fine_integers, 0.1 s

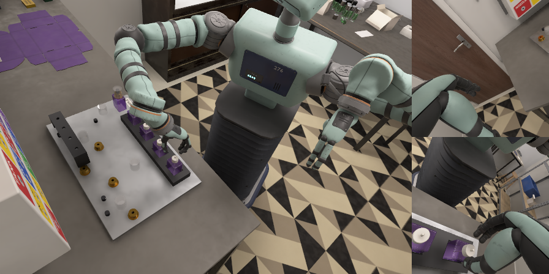R 499 -124 126, 17 -3 -99, -68 72 -14, 34, tips 12 16 104, 21 62 106, 5 63 106. L 413 227 311, 0 0 -100, -100 0 0, 81, tips 13 10 103, 18 -89 104, 3 -90 105. Base. Camera 905 119 784, -60 -22 -77, -49 86 14
49892,-12411,12605,-11132,27762,-1361,3376,1205,1612,10439,2055,6241,10567,534,6256,10563,41337,22739,31067,22222,-22206,42,8060,1274,1034,10331,1782,-8907,10425,344,-8958,10524,0,0,0

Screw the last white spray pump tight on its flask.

50154,-11533,12156,-13128,26770,-1361,3384,1229,1612,10497,2051,6236,10569,531,6244,10563,41352,22780,31050,22217,-22207,39,8060,1274,1034,10331,1782,-8907,10424,344,-8958,10523,16,11,2
